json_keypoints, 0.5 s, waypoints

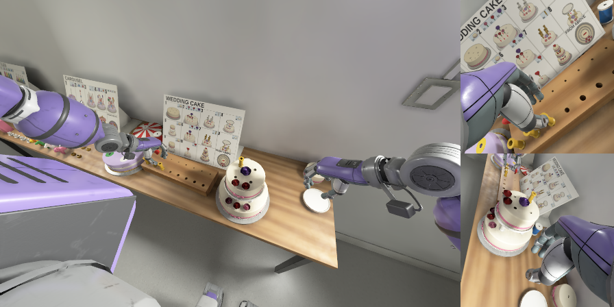R 386 -131 244, 0 1 -100, 51 86 0, 30, tips 15 24 125, 23 69 125, 6 70 125, -10 40 66. L 395 463 123, 0 0 -100, -98 20 0, 28, tips 15 -25 124, 24 -68 125, 6 -68 125, -10 -40 66. Base. Head 20 48. Camera 100 26 635, 63 23 -74, 34 -94 0
{"right": {"points": [386.5, -131.8, 364.3, 373.6, -152.9, 244.2, 399.0, -109.5, 244.4], "thumb": [15.3, 24.2, 124.5], "index": [23.5, 69.4, 125.3], "middle": [6.1, 69.6, 125.3], "ring": [-9.9, 40.3, 66.4]}, "left": {"points": [395.4, 463.2, 243.3, 371.7, 467.6, 123.3, 418.8, 458.0, 123.3], "thumb": [15.3, -25.0, 124.2], "index": [24.0, -67.9, 125.0], "middle": [6.0, -68.0, 125.1], "ring": [-9.9, -40.1, 65.6]}, "base": [0.0, 0.0, 0.000], "head": [0.351, 0.840]}

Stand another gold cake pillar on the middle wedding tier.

{"right": {"points": [385.6, -131.6, 365.2, 372.9, -152.6, 245.1, 398.3, -109.2, 245.3], "thumb": [15.1, 24.1, 124.5], "index": [23.4, 68.6, 125.3], "middle": [6.1, 69.8, 125.4], "ring": [-9.9, 39.9, 66.3]}, "left": {"points": [393.8, 475.0, 236.8, 370.5, 479.5, 116.8, 417.2, 470.0, 116.9], "thumb": [14.5, -25.8, 124.2], "index": [24.0, -67.1, 125.0], "ring": [-9.9, -40.0, 65.7]}, "base": [0.0, 0.1, 0.000]}
